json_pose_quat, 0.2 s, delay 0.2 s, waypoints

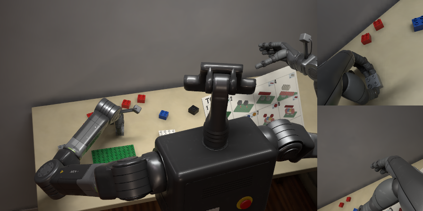R 370 -336 383, 51 74 -43, 82 -57 -1, 96, tips 15 -12 123, 21 106 124, 4 106 125, -13 107 122, -28 104 102. L 532 122 23, -3 -12 -99, -96 26 0, 26, tips 15 -25 124, 24 -65 126, 6 -66 125, -10 -40 65, -21 -39 59. Base. Camera -701 433 1297, 69 -26 -67, -33 -94 3
{"right": {"position": [0.370, -0.336, 0.383], "rotation": [0.249, -0.751, -0.390, -0.471], "gripper": 0.096, "thumb": [0.015, -0.012, 0.123], "index": [0.021, 0.106, 0.124], "middle": [0.004, 0.106, 0.125], "ring": [-0.013, 0.107, 0.122], "little": [-0.028, 0.104, 0.102]}, "left": {"position": [0.532, 0.122, 0.023], "rotation": [0.049, 0.606, -0.793, 0.037], "gripper": 0.026, "thumb": [0.015, -0.025, 0.124], "index": [0.024, -0.065, 0.126], "middle": [0.006, -0.066, 0.125], "ring": [-0.010, -0.040, 0.065], "little": [-0.021, -0.039, 0.059]}, "base": [0.000, 0.000, 0.000]}

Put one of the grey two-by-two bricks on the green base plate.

{"right": {"position": [0.370, -0.335, 0.384], "rotation": [0.248, -0.751, -0.390, -0.471]}, "left": {"position": [0.526, 0.123, 0.037], "gripper": 0.010, "thumb": [0.020, -0.067, 0.105], "index": [0.020, -0.041, 0.117], "middle": [0.005, -0.045, 0.115], "ring": [-0.010, -0.040, 0.062], "little": [-0.020, -0.040, 0.055]}}
